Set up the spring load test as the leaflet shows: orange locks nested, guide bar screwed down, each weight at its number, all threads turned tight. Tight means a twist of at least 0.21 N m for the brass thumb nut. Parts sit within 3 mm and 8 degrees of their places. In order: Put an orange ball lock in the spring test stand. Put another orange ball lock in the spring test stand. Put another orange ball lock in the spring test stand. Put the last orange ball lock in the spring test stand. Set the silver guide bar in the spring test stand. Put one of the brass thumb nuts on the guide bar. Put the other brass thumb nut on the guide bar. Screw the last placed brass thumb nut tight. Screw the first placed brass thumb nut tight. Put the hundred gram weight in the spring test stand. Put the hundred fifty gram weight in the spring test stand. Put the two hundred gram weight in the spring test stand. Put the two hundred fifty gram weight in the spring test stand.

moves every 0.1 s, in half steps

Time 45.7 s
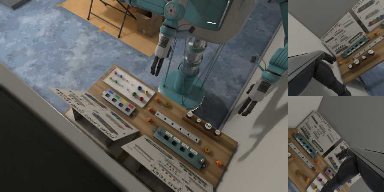C562 R519657372500600500450500414096t515488623i521606624m504606625e477612443 L613676332500600500550500586096t515512623i521394624m504394625e678651397

hold
B503498499
B512492495
B523485491
B533478487
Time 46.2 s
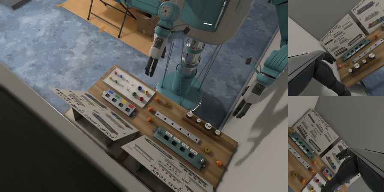C562 R511657370500600500448500415096t515488623i521606624m504606625e471612442 L603676329500600500552500586096t515512623i521394624m504394625e671651393

B541472484
B547468482
B550466481
B550467481
B546469481
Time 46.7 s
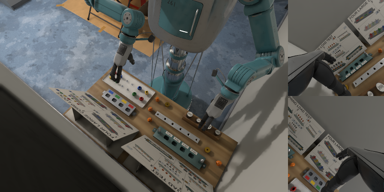C562 R474657362500600500442500419096t515488623i521606624m504606625e442612437 L564676314500600500558500582096t515512623i521394624m504394625e638651375

B540472483
B533478487
B523485491
B512492495
hold
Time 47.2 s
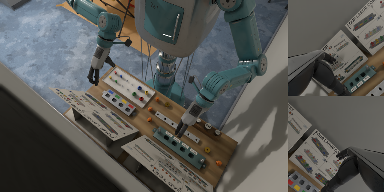C562 R455658359500600500439500421096t515488623i521606624m504606625e423612435 L543676308501600500561499579096t515512623i521394624m504394625e616651364

hold
hold
hold
hold
hold
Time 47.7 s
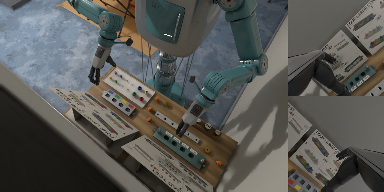C562 R456657360500600500439500421096t515488623i521606624m504606625e424612436 L544676309500600500561500579096t515512623i521394624m504394625e617651365

hold
hold
Li499500500m500507500
Li497500500m500533494
Li495500500m501555473
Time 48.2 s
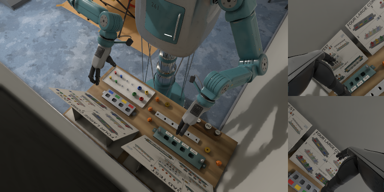C562 R456657360500600500439500421096t515488623i521606624m504606625e423612435 L544676309500600500561500579092t515512623i519394624m504416623e617651365

Li495500500m502551457
Lm501528460
Lm501509479
Lm501503493
Lm500501494
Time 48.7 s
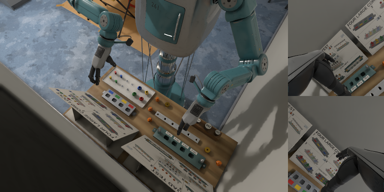C562 R456657360500600500439500421096t515488623i521606624m504606625e423612435 L544676309500600500561500579071t515512623i515395624m506457579e617651365

Lm500500495
hold
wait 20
R499500502 L499502502i500502501
R493500508 L497508510500502500500t500494502i500511502
R483500520500502500500 L492516520500504500500t500489501i500517501
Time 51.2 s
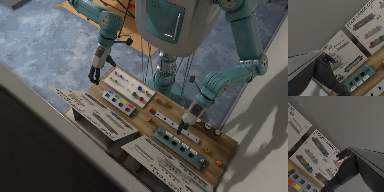C562 R456657360500600500439500421096t515488623i521606624m504606625e423612436 L544677309500600500561500579069t515511623i515398625m506456574e617651365

R469500539500504500500 L482530538500508500500t500489501
R456500555500504500500 L474544557500512500500t500489500i500510500
R441500570500506500500 L470556572500516500500t500489500i500511500
R434500578500506500500 L467564582500516500500t500488500i500513500
R432500584500506500500 L466566584500516500500t500489500i500512500
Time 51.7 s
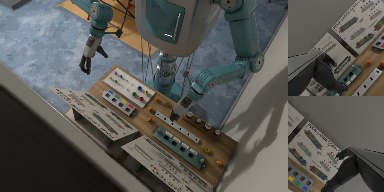C562 R443657375500600500436499424096t515488623i521606624m504606625e415611454 L537689325500600500570500572039t515493625i515421625m506456574e617656374

R432500584502506501500 L466568584500518500500t500490500i500505500
R432500584502506499500 L464568583500518500500t500490500i500505500
R432500584501506498500 L464568583500518500500t500491500i500504500
R431500583500508500500 L463566585500518500500t500499499i500505499
R431500581500508500500 L465566586500518500500t501488497i502517496m500500497
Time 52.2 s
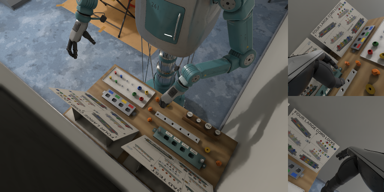C562 R427657396500600500432500427096t515488623i521606624m504606625e412606483 L528705345501600500580500561022t515480625i515429625m506457574e614662387

R433500582502506501500 L466566584499516502500t500497500i500501500m500499500
R435500583502506501500 L467566582501516502500t501488498i501508498m500500499
R439500576500506500500 L470564570502514501500t499503501i498492502m500500502
R447500563500506500500 L477560556500512500500i499494501
R461500545 L486548531500508500500m500500501
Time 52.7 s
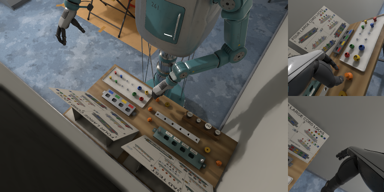C562 R408657418500600500427500431096t515488623i521606624m504606625e418599508 L519724367500600500588500548015t515475624i515432625m506456574e609665398

R477500526500502500500 L496534511
R490500512500502500500 L499516502
L500506500
hold
hold
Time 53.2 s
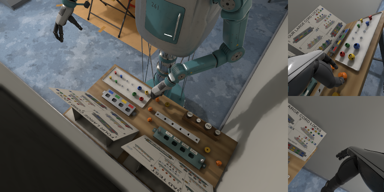C562 R405657422500600500426500432096t515488623i521606624m504606625e420598511 L518729369500600500589500547019t515477624i515430625m506456574e608666399

L501504496500494500500
L502512494500490500500
L501524496
L501532498500496500500
L500528500
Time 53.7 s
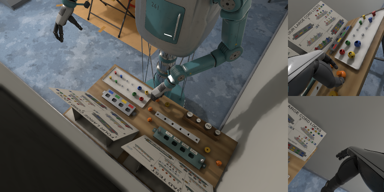C562 R405657422500600500426500432096t515488623i521606624m504606625e420598511 L519734368500600500586500551019t515477624i515430625m506456574e606666401

L500520500
L500510500
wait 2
Lt500497500i500502500
Lt500495500i500504500
hold
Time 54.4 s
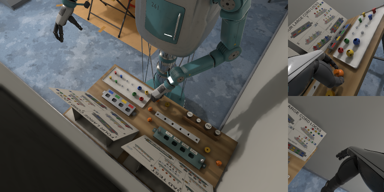C562 R405657422500600500426500432096t515488623i521606624m504606625e420598511 L519736368500600500586500551016t515475624i515431625m506456574e605667401

Lt500496500i500504500
Lt500497500i500504500
Lt500497500i500504500
Lt500497500i500504500
Lt500496500i500505500
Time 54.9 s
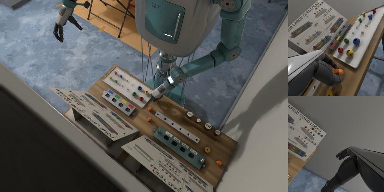C562 R405657422500600500426500432096t515488623i521606624m504606625e420598511 L519736368500600500586500551009t515470624i516436626m506456574e605667401

Lt500499500i500502500
Lt500495498i500505498m500500498
L500498500t500493498i501507498m500500497
L500488500m500500497
L501476496t500492498i501508498m500500497
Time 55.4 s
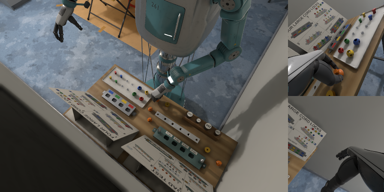C562 R405657422500600500426500432096t515488623i521606624m504606625e420598511 L519735368500600500586500551007t515469624i515438625m506456572e606667401

L505470483500498500500m500500497
L511472464500494500500m500500497
L518480434500490500500
L527488412500486500500m500500497
L531492399500484500500
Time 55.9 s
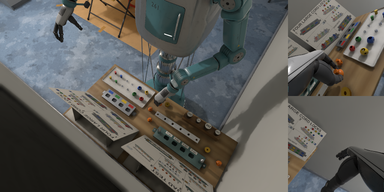C562 R405657422500600500426500432096t515488623i521606624m504606625e420598511 L523729355500600500582500557007t515469624i515438625m506456568e608665395

L533492393500482500500
L533492391500482500500m500500497
L533492393500482500500
L533494393498482499500
L533494393498482499500m500499498
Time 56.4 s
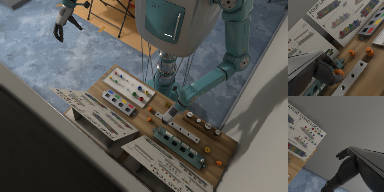C562 R405657422500600500426500432096t515488623i521606624m504606625e420598511 L531727327500600500572500570007t515469624i515438625m506456564e608663381

L533492393500482500500
L531492399500484500500
L526498414500486500500
L519508437500490500500
L511518464498494499500
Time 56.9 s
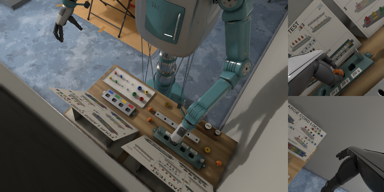C562 R405657422500600500426500432096t515488623i521606624m504606625e420598511 L539727303500600501562499579007t515469624i515438625m507455563e605659369

L504522487
L501516498
hold
hold
hold
L499504502499498502500
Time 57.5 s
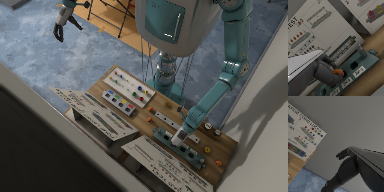C562 R405657422500600500426500432096t515488623i521606624m504606625e420598511 L540730301500600500561500579007t515469624i515438625m507455563e603660368

L499508502499496504500
L499512502
L500514500
L500514500
L500514500
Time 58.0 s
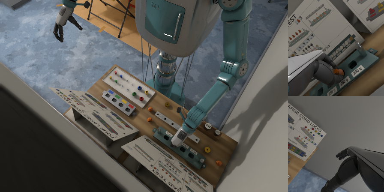C562 R405657422500600500426500432096t515488623i521606624m504606625e420598511 L539733301499600499560501580007t515469624i515438625m507455563e602660369

L500510500
hold
hold
L500504500t500496499i501504499
Lt500501500i500501500
